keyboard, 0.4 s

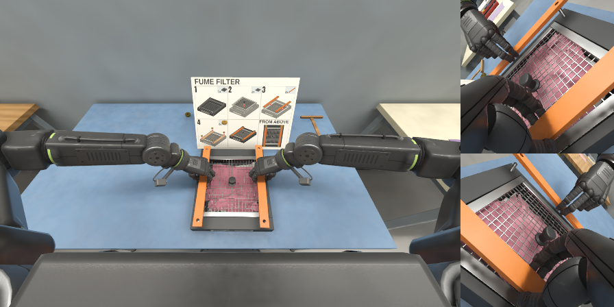R 111 506 241, 0 100 3, -100 0 2, 22, tips 13 22 104, 19 57 105, 6 56 104, -9 36 47, -18 35 43. L -98 506 241, 0 100 5, -100 0 -2, 22, tips 13 -22 104, 20 -56 105, 6 -57 105, -8 -36 47, -18 -35 43. Base. Head 0 55. Camera 582, 0 82 57, 100 0 0

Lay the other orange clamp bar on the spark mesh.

R> k1 q1 x15 L> x15
